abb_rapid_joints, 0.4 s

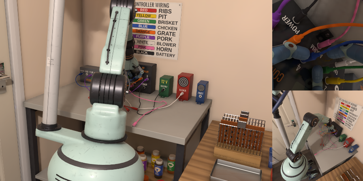R joints -22 29 88 -25 32 -72, 596 204 87, 43 0 -90, -33 93 -16, 30, tips 0 -22 133, 22 11 133, -19 11 133. Torso joints 237. Base. Camera -882 -491 529, 87 39 -30, 42 -90 4
MoveAbsJ [-22.3,29.4,88.5,-24.6,31.8,-71.6], vmax, fine, tool0;
g_MoveTo 29.6;
Set_thumb [0.0,-21.9,132.7];
Set_index [21.6,11.4,133.2];
Set_middle [-19.2,10.8,133.0];
Set_torso [236.5];
Set_base [0.0,0.0,0.0];

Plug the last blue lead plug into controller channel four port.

MoveAbsJ [-22.0,24.4,94.4,-25.1,30.9,-71.2], vmax, fine, tool0;
g_MoveTo 28.6;
Set_thumb [0.0,-21.7,132.7];
Set_index [21.7,12.4,133.3];
Set_middle [-18.2,10.3,132.6];
Set_base [0.1,0.0,0.0];
